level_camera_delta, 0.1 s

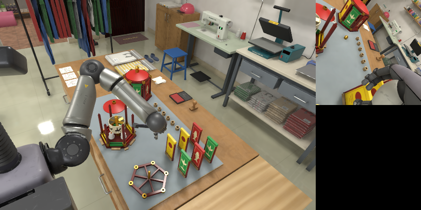R 34 698 642, -2 100 2, 32 -1 95, 27, tips 12 20 104, 20 59 105, 5 59 105, -8 34 56. Base. Camera 931, 3 63 78, 100 -5 0

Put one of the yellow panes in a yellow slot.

R537502522499539499500t500500500i500500499m500500499r500500499 B500500500
